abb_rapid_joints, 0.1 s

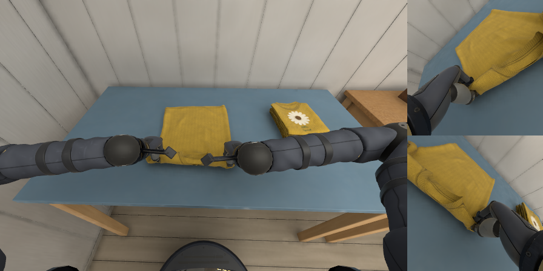R joints 81 40 -97 136 38 -89 95, 419 -89 30, 1 0 -100, 100 7 1, 0, tips 14 47 124, 23 53 126, 4 45 125, -13 47 122, -28 49 110. L joints 74 56 -89 136 38 -80 80, 440 161 30, 1 0 -100, -100 7 -1, 0, tips 10 -45 122, 22 -47 125, 4 -54 129, -12 -47 122, -28 -88 110. Torso joints 595. Base. Head 0 48. Camera 129 0 504, 67 0 -74, 0 -100 0
T_ROB_R: MoveAbsJ [80.7,39.6,-96.9,135.7,38.5,-88.9,94.8], vmax, fine, tool0;
T_ROB_R: g_MoveTo 0.0;
T_ROB_R: Set_thumb [13.7,46.7,123.7];
T_ROB_R: Set_index [23.0,53.1,126.4];
T_ROB_R: Set_middle [4.4,45.0,124.6];
T_ROB_R: Set_ring [-12.9,46.9,121.6];
T_ROB_R: Set_little [-27.5,49.1,109.6];
T_ROB_L: MoveAbsJ [73.7,55.6,-88.5,135.9,38.3,-80.3,80.4], vmax, fine, tool0;
T_ROB_L: g_MoveTo 0.0;
T_ROB_L: Set_thumb [10.2,-44.6,122.4];
T_ROB_L: Set_index [22.1,-47.5,124.7];
T_ROB_L: Set_middle [3.8,-53.9,128.7];
T_ROB_L: Set_ring [-12.1,-46.8,122.0];
T_ROB_L: Set_little [-27.8,-87.6,109.7];
Set_torso [594.8];
Set_base [0.0,0.0,0.0];
Set_head [0.0,48.0];

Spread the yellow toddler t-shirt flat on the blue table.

T_ROB_R: MoveAbsJ [80.0,39.5,-98.2,135.1,37.0,-88.1,95.3], vmax, fine, tool0;
T_ROB_R: Set_thumb [21.4,86.1,98.6];
T_ROB_R: Set_index [18.2,27.2,113.1];
T_ROB_R: Set_middle [5.3,34.3,117.7];
T_ROB_R: Set_little [-27.7,49.9,109.5];
T_ROB_L: MoveAbsJ [73.3,55.5,-90.1,135.4,36.7,-79.3,81.0], vmax, fine, tool0;
T_ROB_L: Set_thumb [20.6,-80.6,100.0];
T_ROB_L: Set_index [17.3,-24.4,112.1];
T_ROB_L: Set_middle [5.2,-35.0,118.1];
T_ROB_L: Set_ring [-12.2,-46.9,122.1];
T_ROB_L: Set_little [-26.9,-88.2,109.6];
Set_torso [602.7];
Set_head [0.0,47.9];
